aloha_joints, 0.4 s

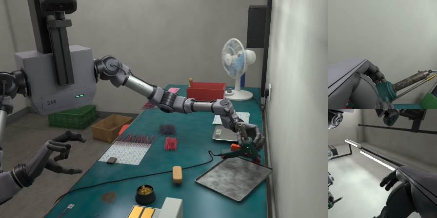R joints 30 24 96 126 -69 -83, 560 -134 265, 39 89 -23, -27 35 90, 72, tips 15 3 124, 24 90 126, 5 90 125, -11 40 66, -27 38 59. L joints 24 48 67 114 -36 2, 652 509 124, 58 -78 -24, -82 -55 -19, 42, tips 16 -14 124, 22 -68 126, 5 -72 126, -13 -75 121, -34 -75 109. Torso joints 332. Base. Camera 1325 -371 683, -76 54 -35, 59 81 -4
[0.427, 0.830, 1.166, 1.992, -0.633, 0.038, 0.43, 0.016, -0.014, 0.124, 0.022, -0.068, 0.126, 0.005, -0.072, 0.126, -0.013, -0.075, 0.121, -0.034, -0.075, 0.109, 0.524, 0.418, 1.674, 2.205, -1.199, -1.446, 0.75, 0.015, 0.003, 0.124, 0.024, 0.090, 0.126, 0.005, 0.090, 0.125, -0.011, 0.040, 0.066, -0.027, 0.038, 0.059, 0.332, 0.000, 0.000, 0.000]

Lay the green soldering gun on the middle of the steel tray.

[0.477, 0.718, 1.285, 1.326, -0.730, 0.388, 0.28, 0.020, -0.058, 0.110, 0.020, -0.046, 0.118, 0.005, -0.058, 0.121, -0.013, -0.068, 0.119, -0.034, -0.072, 0.109, 0.525, 0.417, 1.672, 2.205, -1.201, -1.447, 0.75, 0.015, 0.003, 0.125, 0.025, 0.090, 0.126, 0.005, 0.090, 0.125, -0.011, 0.040, 0.065, -0.027, 0.038, 0.059, 0.332, 0.000, 0.000, 0.000]
